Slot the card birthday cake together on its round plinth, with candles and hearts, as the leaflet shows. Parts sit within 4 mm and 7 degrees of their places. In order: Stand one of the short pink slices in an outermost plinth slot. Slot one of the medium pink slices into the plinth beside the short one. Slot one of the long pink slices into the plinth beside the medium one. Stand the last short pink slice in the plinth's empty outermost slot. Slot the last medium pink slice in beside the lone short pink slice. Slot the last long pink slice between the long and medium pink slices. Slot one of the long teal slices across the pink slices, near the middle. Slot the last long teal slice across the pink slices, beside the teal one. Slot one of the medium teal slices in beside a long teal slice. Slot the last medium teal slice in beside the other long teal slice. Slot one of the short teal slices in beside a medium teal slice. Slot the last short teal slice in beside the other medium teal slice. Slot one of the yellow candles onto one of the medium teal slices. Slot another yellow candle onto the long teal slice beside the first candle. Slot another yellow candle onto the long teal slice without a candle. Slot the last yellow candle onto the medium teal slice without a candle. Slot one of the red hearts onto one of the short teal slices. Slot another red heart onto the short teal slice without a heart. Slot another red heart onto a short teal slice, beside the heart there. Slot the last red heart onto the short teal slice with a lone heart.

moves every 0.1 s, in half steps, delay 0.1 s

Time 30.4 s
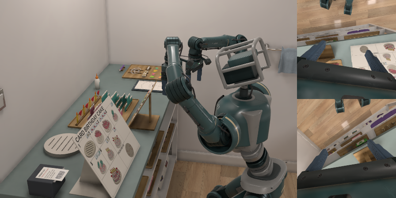C525 R556692707500600500445500416110e619651746 L523675648499600501445500416110e525645577

hold
R500498500 L500498500
R500490500e500490500 L500490500e500490500
R500478500e500478500 L500478500e500478500
R500468500e500466500 L500468500e500466500
R500460500e500460500 L500460500e500460500
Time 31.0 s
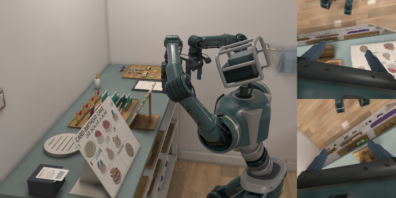C525 R556690707500600500445500416110e619648746 L523672648500600501445501416110e525643577

R500452500e499456498 L500452500e501456502
R500446500e499456498 L500446500e502456504
R500452500e499458498 L500452500e501458502
R500458500e500458500 L500458500e500460500
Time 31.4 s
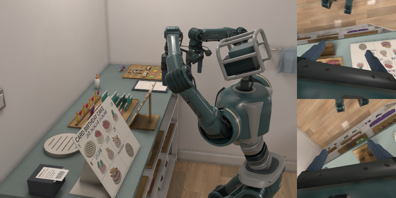C525 R556678707500600500445500416110e618637746 L523661648500600501445501416110e526631578

R500460500e500458500 L500460500e500460500
R500462500e500460500 L500462500e499460498
R500460500e500460500 L500460500e500460500
R500462500e500460500 L500462500e500460500
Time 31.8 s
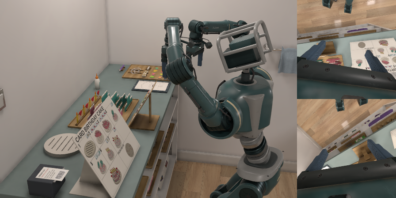C525 R556670707500600500446500416110e618630746 L523653648500600501445500416110e526625578

R500460500e500460500 L500460500e500460500
R500460500e500460500 L500460500e500460500
R500462500e501460502 L500462500e500460500
R500462500e500460500 L500462500e500460500
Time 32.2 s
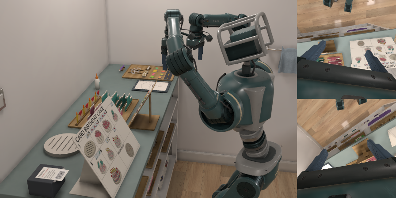C525 R556662707500600500445500416110e618622746 L523644648500600501445500416110e526616578

R500460500e500460500 L500458500e500460500
R500458500e500460500 L500458500e500460500
R500460500e500460500 L500460500e500460500
R500462500e500460500 L500464500e499460498
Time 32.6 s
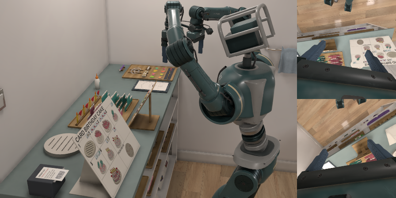C525 R556653707500600500445500416110e618613746 L523636648500600501445501416110e526607578

R500460500e500460500 L500462500e500458500
R500460500e500460500 L500460500e500458500
R500460500e500460500 L500458500e500460500
R500464500e501460502 L500464500e499460498
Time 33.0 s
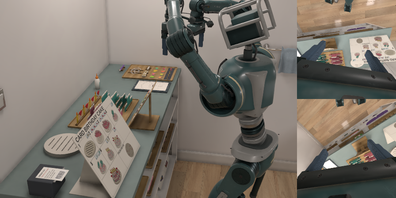C525 R556644707500600500446500416110e618604746 L523627648500600501445501416110e526598577

R500472500e500462504 L500472500e498462496
R500484500e499476503 L500484500e498476496
R500494500 L500494500
hold
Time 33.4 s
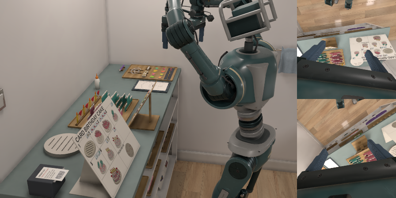C525 R556638707500600500445500416110e618597747 L523621648499600501445500416110e525591577

hold
hold
hold
B501500502
B502500509
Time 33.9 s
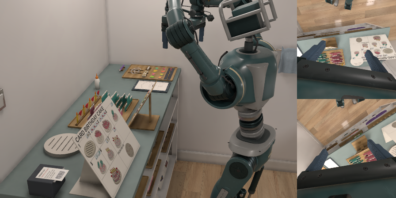C525 R556638707500600500445500416110e619597746 L523621648500600501445501416110e525591577

B504499517
B506499526
B508499535
B509499543
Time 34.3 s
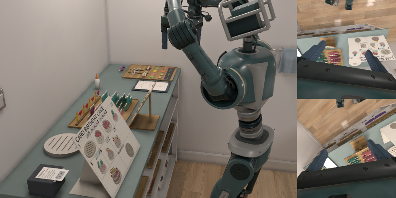C525 R552638705500600500449500414110e612597748 L521621645499600501449500414110e527591574

B511499550
B513499557
B515499563
B516499569
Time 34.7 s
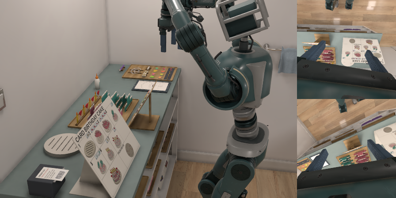C525 R539638699500600500463500407110e593597750 L518621635499600501462500407110e534591565

B516499573
B517499576
B518498579
B519498582
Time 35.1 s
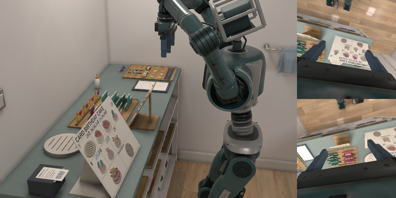C525 R522638686500600500484500401110e563597747 L515621619499600501483501401110e546591555

B519499583
B519499583
B518499582
B518499580
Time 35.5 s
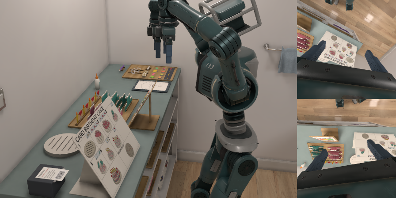C525 R506638667500600500508500400110e531597737 L516621600499600500508501400110e562591546

B518499577
B517499573
B515499569
B514499564
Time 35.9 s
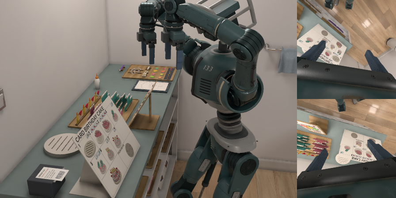C525 R496638646500600500531500405110e504597720 L521621584499600500531501405110e578591541

B513498558
B511498551
B510499543
B508499535
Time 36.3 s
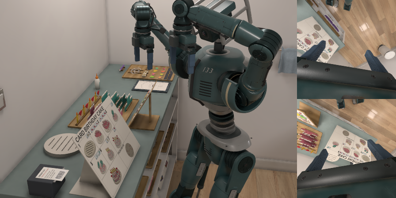C525 R492638628500600500549500413110e484597700 L528621571499600500549501413110e594591541

B506499527
B504500519
B502500510
hold
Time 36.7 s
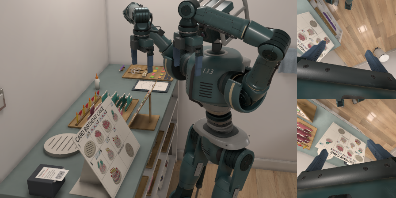C525 R491638621500600500555500417110e480597694 L531621567499600500555501416110e598591541

hold
hold
hold
hold
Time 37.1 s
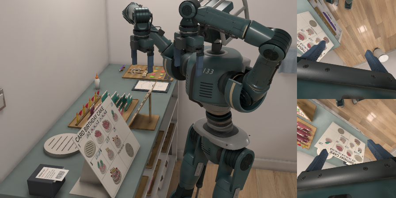C525 R491638620500600500555500417110e479597694 L532621567499600500555500417110e598591541

hold
R495500503499504499500
R486502506497508497500e485516511
R478504510494514495500e474530517
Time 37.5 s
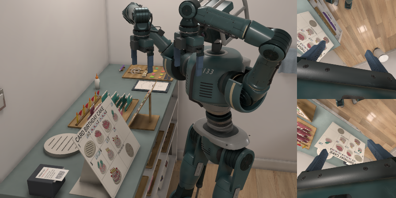C525 R491638620500600500555500416110e479597694 L532621567499600500555501417110e598591541

R468508515492522491500e469540526
R457510521491530489500e467550534
R448514528489536488500e464562543
R438522539489544485500e466574553
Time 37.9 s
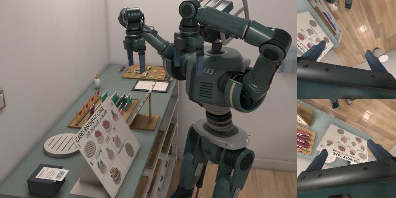C525 R484640623506600493541492409110e473605699 L532621567499600500555501417110e598591541

R430528548491552484500e472580558
R423536560492560485500e480588565
R419542573495566485500e491590573
R420550587499572483500e506588578
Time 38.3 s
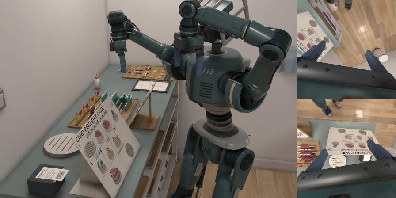C525 R469645633512598482502482402110e467623712 L532621567499600500555501417110e598591541

R422556599502578483500e520582580
R430560612505582486500e534576582
R439560625509584487500e549566584
R452558634513584488500e558550579
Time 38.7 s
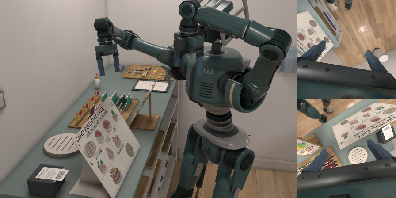C525 R452657654512596475446485417110e471641729 L532621567499600500555501417110e598591541

R465552638516582491500e565536574
R477542637519578493500
R489532632522574496500
R498524622522566496500e562504545
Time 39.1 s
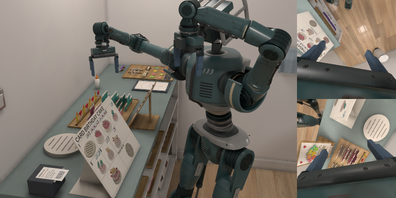C525 R443669687504598482405499470110e488650748 L532621567499600500555501417110e598591541

R505514609521558497500e559494536 Le501496499
R508506593518548500500e551488527
R511502574517538502500e544488520
R510498552513528501500
